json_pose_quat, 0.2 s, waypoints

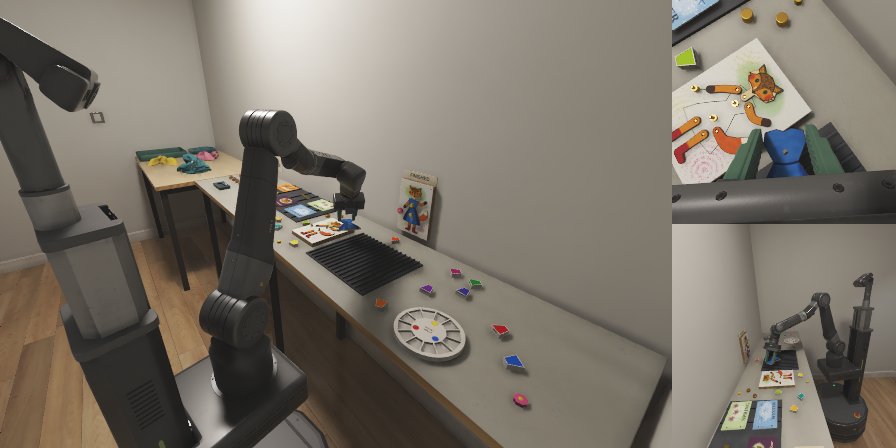R 631 169 887, 31 39 -87, 78 -62 0, 45. Base. Camera -177 -565 1342, 65 64 -40, 70 -72 -1
{"arm": {"position": [0.631, 0.169, 0.887], "rotation": [0.112, -0.870, -0.420, -0.232], "gripper": 0.045}, "base": [0.000, 0.000, 0.000]}

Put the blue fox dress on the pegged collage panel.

{"arm": {"position": [0.629, 0.194, 0.893], "rotation": [0.082, -0.917, -0.302, -0.248], "gripper": 0.039}}
